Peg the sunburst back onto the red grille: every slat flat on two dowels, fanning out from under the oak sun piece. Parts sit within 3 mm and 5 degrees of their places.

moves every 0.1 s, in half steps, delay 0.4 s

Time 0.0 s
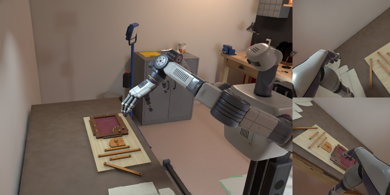C522 R521629590500600500406500466096t515488623i521606624m504606625r487607622l472604602e589634641 L497612491500600500594500534096t515512623i521394624m504394625r487393622l472396602e571581435

hold
B500496500
B500484500
B500469500
B500455500
B499445499
B499440499
B500441500
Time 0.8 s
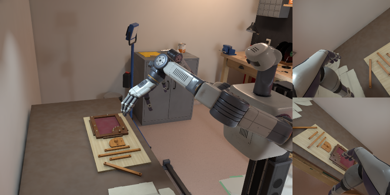C522 R519628594500600501406500466096t515488623i521606624m504606625r487607622l472604602e587634647 L495612495500600501594500534096t515512623i521394624m504394625r487393622l472396602e569581441

B500446500
B500454500
B500468500
B500483500
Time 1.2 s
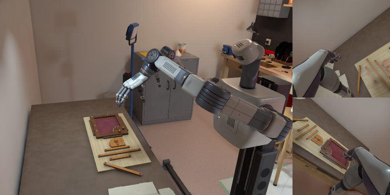C522 R511629619500600500406500466096t515488623i521606624m504606625r487607622l472604602e579635670 L487612521500600500594500533096t515512623i521394624m504394625r487393622l472396602e561581464

hold
hold
hold
hold
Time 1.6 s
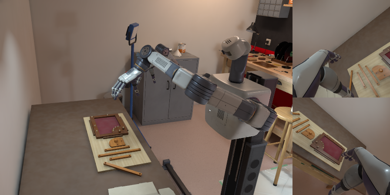C522 R506629634500600499406500466096t515488623i521606624m504606625r487607622l472604602e574635684 L481612536500600499594500534096t515512623i521394624m504394625r487393622l472396602e556581478

hold
hold
hold
hold
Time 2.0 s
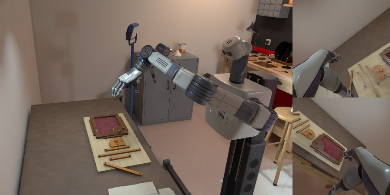C522 R506628632500600500406500466096t515488623i521606624m504606625r487607622l472604602e574634683 L482612533500600500594500534096t515512623i521394624m504394625r487393622l472396602e556581477

hold
hold
hold
Rr500498500
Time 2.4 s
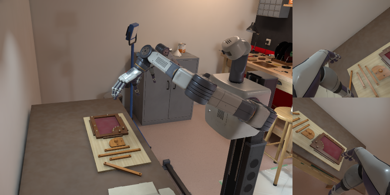C522 R506629632500600500406500466096t515488623i521606624m504606625r487607622l472604602e574634683 L482612534500600500594500534096t515512623i521394624m504394625r487393622l472396602e556581477

Ri501500500m501500500r500475500l501490505
Ri502500500m502500500r501445484l504460505
Rr502440459l507437484
Ri502500500r502460446l506447458
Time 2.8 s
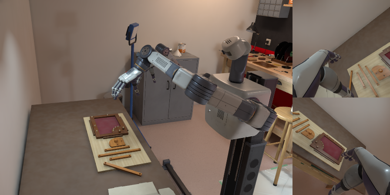C522 R506629633500600500406500466096t515488623i521606624m504606625r487606622l472604602e574635683 L482612534500600500594500534096t515512623i521394624m504394625r487393622l472396602e556581478

Rl503474456
Rl501496471
hold
Rr500500498
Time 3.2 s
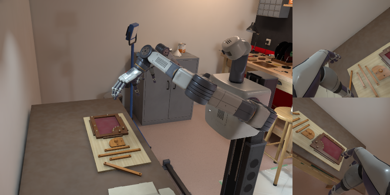C522 R506629633500600500406500466096t515488623i523605624m506606625r489542585l478542590e574635683 L482612534500600500594500534096t515512623i521394624m504394625r487393622l472396602e556581478

Rl500500498e494506497
Re483516491
Re481522491
Re480522489
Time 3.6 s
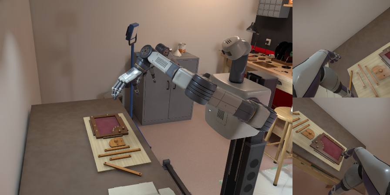C522 R506629632500600500406500466096t515488623i524605624m506606625r490540567l479538561e574635683 L482612534500600500594500534096t515512623i521394624m504394625r487393622l472396602e556581478

Re480520489
Re481520489
Re478522486
Re474524484
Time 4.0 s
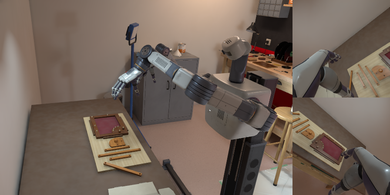C522 R506629633500600500406500467096t515488623i524605624m506606625r490540566l478539560e571638682 L482612534500600500594500534096t515512623i521394624m504394625r487393622l472396602e556581478

Rt500502501i500497501m500498500e474524484
R500510500500498500500t500512501i500485501m500488500 L506500489
R500524498500496500500t500511501 L516500476
R499544492500488500500t500514501i500489500m500488500 L529498456
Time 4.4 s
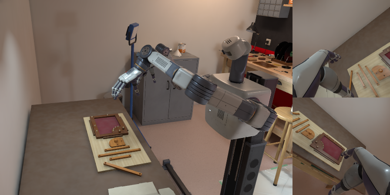C522 R506629633500600500406500467096t515488623i524605624m506606625r490540566l478539560e566643679 L482612534500600500594500534096t515512623i521394624m504394625r487393622l472396602e556581478

R497560483500482500500t500512500i500490500m500488500 L540498439
R491574468500472500500t500513500i500489500m500488500 L548500425
R486578449500466500500t500512500i500489500m500488500 L554500415
R480574432500462500500t500511500i500489500m501488500e502528484 L556500412
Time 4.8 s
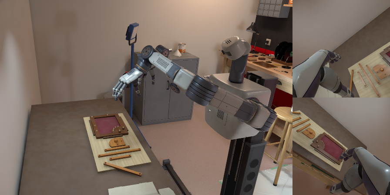C522 R506633632500600500407500463078t515500624i524590626m506594625r490540566l478539560e565649676 L485612530500600500594500534096t515512623i521394624m504394625r487393622l472396602e558581472

R479566418500460500500t500510500i500488500m501488500 L557500410
R474556407500460500500t500509500i500487500m500488500 L559500410
R473546403500462500500t500509500i500494500m500489500 L557500410
R470538398498464502500t500509500i500495500m500495500e448462498 L557500410
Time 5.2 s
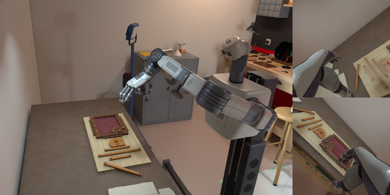C522 R504647625500600500416500446053t515513625i524579626m506582625r490540566l478539560e568656674 L494612516499600500594501534096t515512623i521394624m504394625r487393622l472396602e563581459

R470532396498466502500t500504500m500496500e434472483 L556500412
R470528394498466502500t500504500m500498500e420496457 L551500421
R468522394498468502500t500503499i500496499m500496499l501501499e416526432 L541500436
R469520392498468500500t500502500i500499500m500499500l501500500 L530500454
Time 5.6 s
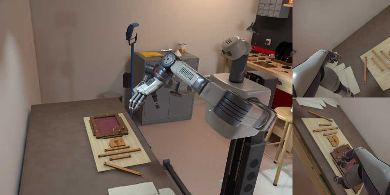C522 R498659603501600501436501423026t515525625i524567626m506566626r490540566l478539560e561652673 L507612495499600500594501534096t515512623i521394624m504394625r487393622l472396602e579584437

R467520389500466500500 L521500467
R469516390500464502500i500501500 L513500480
R470514392500466502500
R470514394498464502500
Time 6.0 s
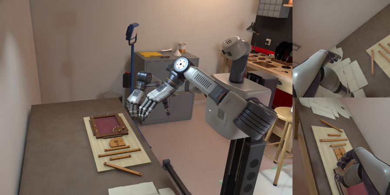C522 R492664582501600500456500410019t515529624i524563625m506563625r490540566l479539559e544655661 L516612481500600500594500534096t515512623i521394624m504394625r487393622l472396602e591588427

R470514394498462500500
R472514398498462500500e450492405
R474514409500462502500
R478514424500462502500
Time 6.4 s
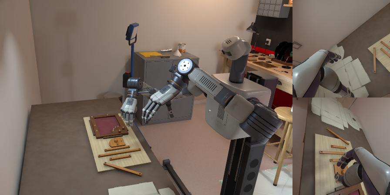C522 R486667562500600500476501403020t515529625i524564625m506564625r490540566l479539560e532659645 L518612478500600500594500533096t515512623i521394624m504394625r487393622l472396602e593588426

R482512434500460500500
R487512453500464500500 L500500500
R493512468498470502500
R496510485498478502500
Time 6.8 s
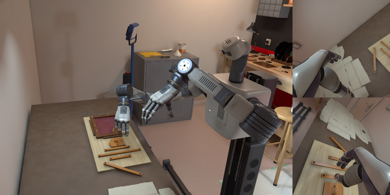C522 R480670540500600500508500400020t515529625i524564625m506564625r490540566l479539560e520658621 L518612478500600500594500534096t515512623i521394624m504394625r487393622l472396602e593588426

R499510494500484500500
R498512498500490500500
R500514500
R500510502
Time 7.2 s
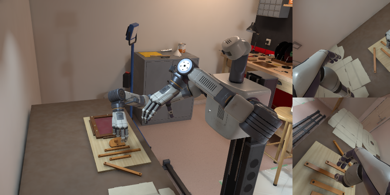C522 R478673533500600500529500404020t515529625i524564625m506564625r490540566l479539560e517655611 L518612478500600500594500534096t515512623i521394624m504394625r487393622l472396602e593588426

R500504502
hold
hold
R496514497
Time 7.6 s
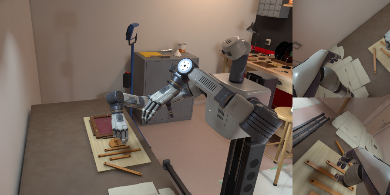C522 R478675533500600500534500406020t515529625i524564625m506564625r490540566l479539560e517656610 L518612478500600500594500534096t515512623i521394624m504394625r487393622l472396602e593588426

R494528497
R492546497
R490556498
R494556499
R496548499
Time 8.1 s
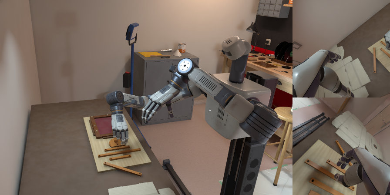C522 R478677533500600500533500406020t515529625i524564625m506564625r490540566l479539560e518657610 L518612478500600500594500534096t515512623i521394624m504394625r487393622l472396602e593588426

R498536500
R500526500
R502516500
R500510500
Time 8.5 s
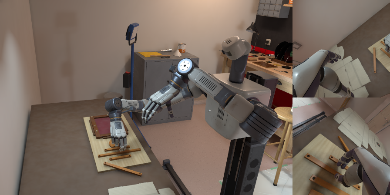C522 R476686532500600500533500406020t515529625i524564625m506564625r490540566l479539560e519659609 L518612478500600500594500534096t515512623i521394624m504394625r487393622l472396602e593588426

hold
hold
hold
R500506500t500506500i500495500m500495500
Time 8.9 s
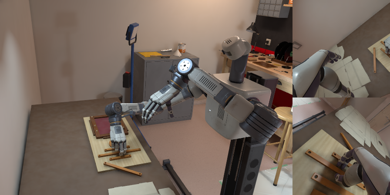C522 R476691532500600500533500406020t515529625i524564625m506564625r490540566l479539560e520661609 L518612479500600500594500534096t515512623i521394624m504394625r487393622l472396602e593588426

R500504500
R500502500i500495500m500494500
Rt500508499i500495500m500494500
Rt500508499i500495500m500494500
Rt500504499i500494500m500499499
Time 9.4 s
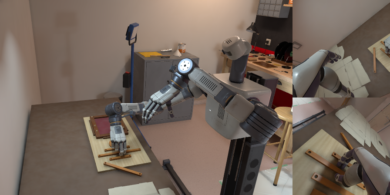C522 R476691532500600500533500406019t515529625i524563625m506563626r490540566l479539560e520661609 L518612479500600500594500534096t515512623i521394624m504394625r487393622l472396602e593588426

Rt500507498i499499499m500498498l500501499
Rr500500498l500501498
R500496498
R500488498r500500498l500500498
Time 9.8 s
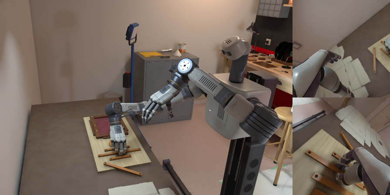C522 R476691532500600500533500406011t515531626i524557626m507557626r490540566l479539560e520661609 L518612479500600500594500534096t515512623i521394624m504394625r487393622l472396602e593588426

R500472500500502500500
R499460506
R490454527500510500500
R478460549500518500500
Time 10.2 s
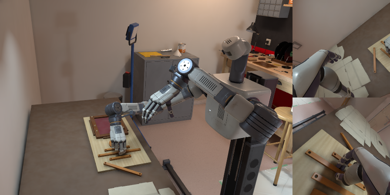C522 R476691532500600500533500406011t515532625i524558625m507558625r490540564l479540558e520661609 L518612479500600500594500534096t515512623i521394624m504394625r487393622l472396602e593588426

R466470574500528500500
R460480589500534500500
R456486598500538500500
R456492600500538500500
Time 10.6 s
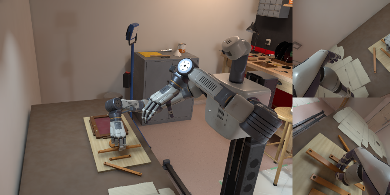C522 R475683535500600500529500404011t515532625i524558625m507558625r490540563l478539557e519658613 L518612478500600500594500534096t515512623i521394624m504394625r487393622l472396602e593588426

R456496598500536500500
R456498598500536498500
R456498598500538500500e519486560
R456500600500538500500
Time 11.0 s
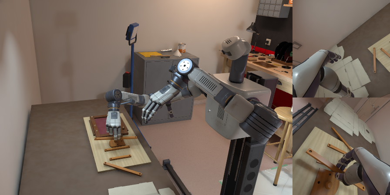C522 R467679553500600500505500400011t515532625i524558625m507558625r490540563l478539557e522658627 L518612479500600500594500534096t515512623i521394624m504394625r487393622l472396602e593588426

R456500600500538500500
R456500598500536500500
R456502596502536500500
R454504596502536500500
